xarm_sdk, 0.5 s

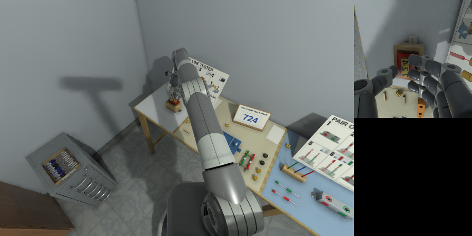R 782 144 102, -14 11 -98, 75 -63 -18, 19, tips 0 -43 176, 30 -1 170, 0 0 171, -30 0 171. Base. Camera 15 155 845, 61 -2 -79, -3 -100 0
arm.set_servo_cartesian([782.1, 144.2, 102.4, -169.8, 0.1, 49.9])
arm.set_gripper_position(109)
arm.move_thumb(0.0, -42.9, 176.2)
arm.move_index(30.3, -0.9, 170.1)
arm.move_middle(0.0, -0.1, 170.7)
arm.move_ring(-30.3, -0.1, 170.6)
base.move(0.0, 0.0, 0.0)

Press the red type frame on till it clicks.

arm.set_servo_cartesian([782.2, 144.3, 87.3, -169.8, 0.1, 49.9])
arm.set_gripper_position(107)
arm.move_thumb(0.0, -43.1, 176.4)
arm.move_index(30.3, 0.2, 170.8)
arm.move_middle(0.0, -0.4, 170.8)
arm.move_ring(-30.3, -0.3, 170.2)
base.move(0.2, 0.0, 0.0)
